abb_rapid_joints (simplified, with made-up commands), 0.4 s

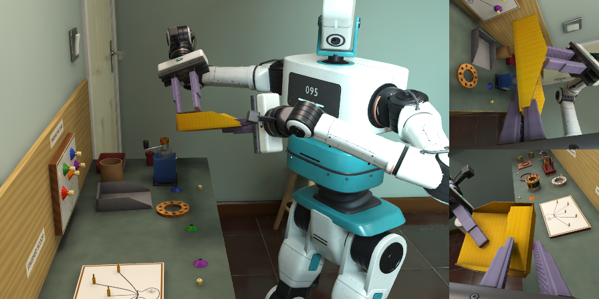R joints 80 55 -51 112 -74 67 17, 477 -89 324, 31 75 -58, 73 -58 -36, 34. L joints 73 56 -62 118 -54 42 44, 421 9 293, 9 -95 -30, -10 -31 95, 1. Torso joints 388. Base. Camera 1098 1022 657, -52 -79 -33, -84 54 2
T_ROB_R: MoveAbsJ [80.4,55.0,-50.9,111.7,-73.7,67.4,16.7], v10, fine, tool0;
T_ROB_R: g_MoveTo 34.4;
T_ROB_L: MoveAbsJ [72.6,56.4,-62.5,117.5,-53.7,42.3,43.5], v10, fine, tool0;
T_ROB_L: g_MoveTo 1.4;
Set_torso [388.4];
Set_base [0.0,0.0,0.0];

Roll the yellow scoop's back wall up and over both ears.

T_ROB_R: MoveAbsJ [86.4,53.4,-56.3,122.4,-91.9,70.1,27.3], v150, fine, tool0;
T_ROB_R: g_MoveTo 26.5;
T_ROB_L: MoveAbsJ [72.7,56.4,-62.4,117.8,-53.6,41.8,43.4], v10, fine, tool0;
T_ROB_L: g_MoveTo 0.3;
